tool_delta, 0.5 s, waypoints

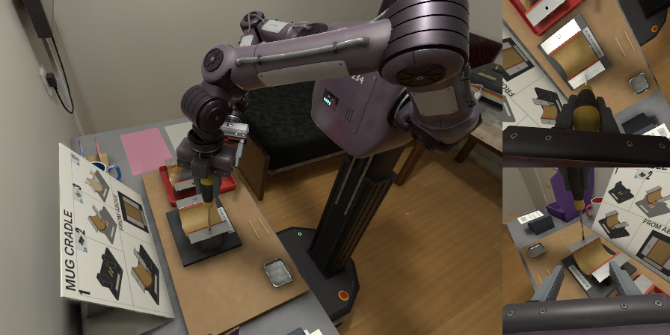R -41 545 623, -14 47 -87, -99 -1 15, 69. L -61 476 445, 0 100 0, 97 0 -23, 29. Base. Camera 735, 5 67 74, 100 -8 0

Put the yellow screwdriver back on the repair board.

R551456466536497480481 L535530469516537447471 B500500500
